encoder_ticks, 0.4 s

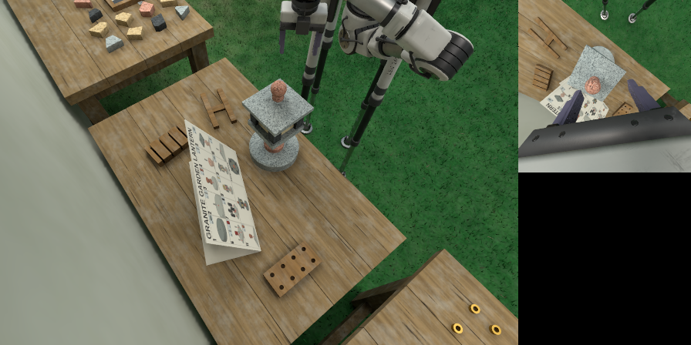R joints -45 115 47 123 -136 -107 66, 476 -135 474, 1 0 -100, -32 95 0, 80. Torso joints 632. Base. Camera 1147 32 1042, -43 -18 -89, -39 92 0
1540,3361,2581,3444,502,832,2802,80,632,0,0,2048

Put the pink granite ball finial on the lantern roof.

1536,3364,2566,3443,487,823,2796,80,632,0,0,2048
